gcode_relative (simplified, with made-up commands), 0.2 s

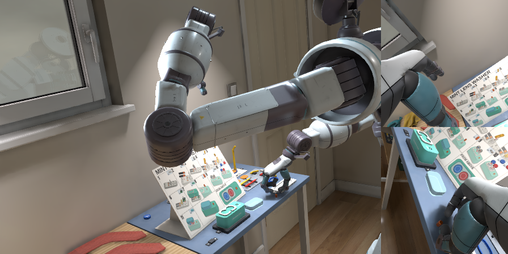R 448 -99 20, 4 4 -100, 71 71 6, 9, tips 24 37 133, 26 78 135, 8 54 93. L 536 272 559, 0 0 -100, -100 0 0, 119, tips 22 14 152, 30 -130 154, 6 -130 154. Base. Camera -348 1169 740, 69 -69 -24, -72 -68 -14

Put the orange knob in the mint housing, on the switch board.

T1 G91 G1 X-1.4 Y1.4 Z-13.2 A0.1 B0.5 C0.0 S8.6
